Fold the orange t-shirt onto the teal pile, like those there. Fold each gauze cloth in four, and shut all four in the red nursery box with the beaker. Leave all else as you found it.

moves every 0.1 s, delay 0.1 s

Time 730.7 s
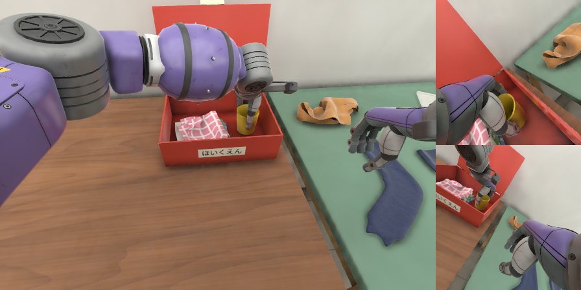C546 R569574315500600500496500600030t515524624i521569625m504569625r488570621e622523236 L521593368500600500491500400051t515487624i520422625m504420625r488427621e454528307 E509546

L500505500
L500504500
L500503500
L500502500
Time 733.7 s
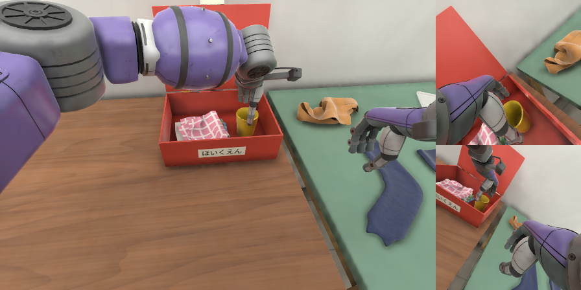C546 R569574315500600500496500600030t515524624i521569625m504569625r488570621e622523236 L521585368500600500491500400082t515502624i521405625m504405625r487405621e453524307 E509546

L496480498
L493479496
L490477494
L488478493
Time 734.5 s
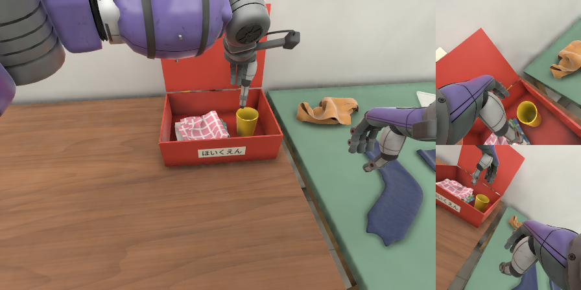C546 R569574315500600500496500600030t515524624i521569625m504569625r488570621e622523236 L514568364500600500491500400082t515502624i521405625m504405625r487405621e444515305 E509546

L482489493501500500500
L480490492502500500500
L477490492503501500500
L475489492503501500500
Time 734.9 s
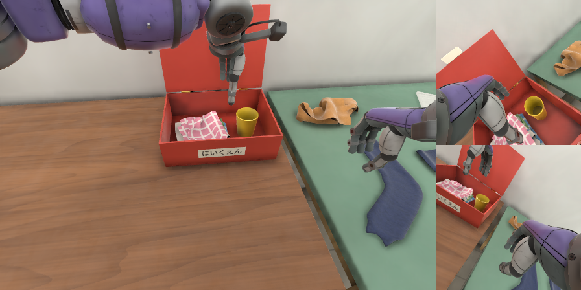C546 R569575315500600500496500600030t515524624i521569625m504569625r488570621e622523236 L507564361500600502491502400082t515502624i521405625m504405625r487405621e435511303 E509546

L474490492503501500500
L473491491504501500500
L472492491504501499500
L469493491505501499500e467498484
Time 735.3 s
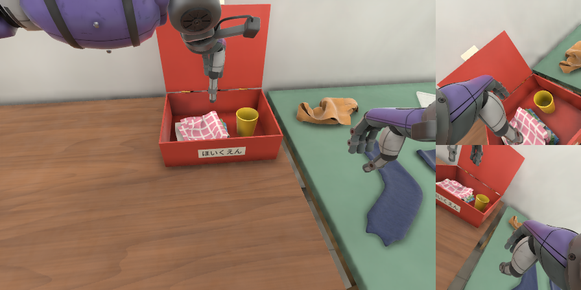C546 R569575315500600500496500600030t515524624i521569625m504569625r488570621e622523236 L497560358501600507490507401082t515502624i521405625m504405625r487405621e423510299 E509546

L467494490505501499500e467499482
L466495490505501500500e465503480
L465496490506501500500e465506478
L463496490507501499500e463508474
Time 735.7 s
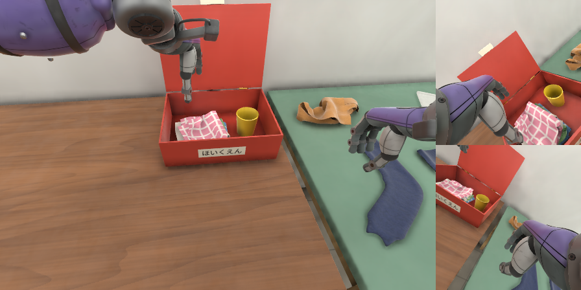C546 R569574315500600500496500600030t515524624i521569625m504569625r488570621e622523236 L483557354502599515489515402082t515502624i521405625m504405625r487405621e409510292 E509546

L463498489506501499500e464510472
L469499491505501500500e472509476
L479500494503501500500
L489500497
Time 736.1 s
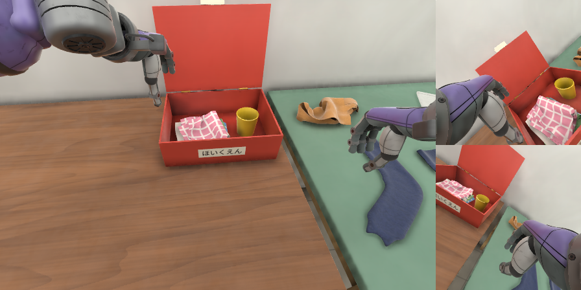C546 R569574315500600500496500600030t515524624i521569625m504569625r488570621e623523236 L468556350503597524487524404082t515502624i521405625m504405625r487405621e395514281 E509546

L496500500501500500500
hold
hold
L500500500 E500498
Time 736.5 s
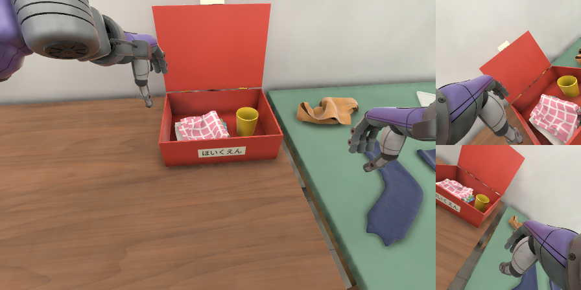C546 R569574315500600500496500600030t515524624i521569625m504569625r488570621e622523236 L465556349503597526487526404082t515502624i521405625m504405625r487405621e393515278 E509546

E500482
E500455
E500430
E500422
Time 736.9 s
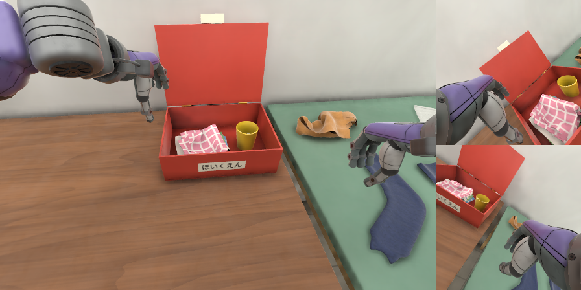C541 R569576314500600500496500600030t515524624i521569625m504569625r488570621e622525235 L465558348503597526487526404082t515502624i521405625m504405625r487405621e393517277 E509540

E500439
hold
hold
hold
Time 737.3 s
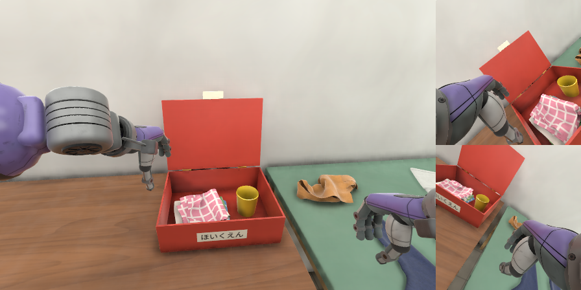C527 R569582312500600500497500600030t515524624i521569625m504569625r488570621e622531233 L465563346503597526487526404082t515502624i521405625m504405625r487405621e393522276 E509526

hold
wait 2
L503496502501499500500t500499500i500501500m500501500r500502500
L507490505503498500500t500494500i500507500m500507500r500507500
L513483508505497499500t500488500i500512500m500512500r500512500
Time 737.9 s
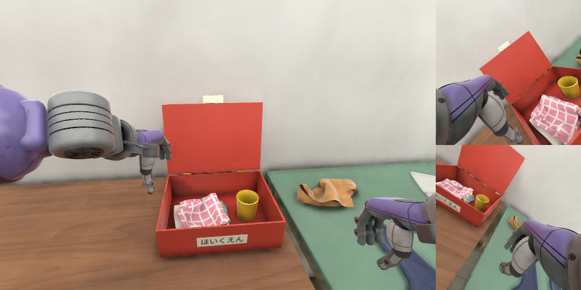C526 R569582312500600500497500600030t515524624i521569625m504569625r488570621e622531233 L466562347503596527488527404081t515501624i521406625m504405625r487406621e393522276 E509526

L516479511506496499500t500489500i500512500m500512500r500512500
L518476513507495499500t500489500i500512500m500512500r500512500
L518478514507495500500t500490500i500511500m500512500r500511500
L518478515506496500500t500490500i500505500m500505500r500505500e522486514
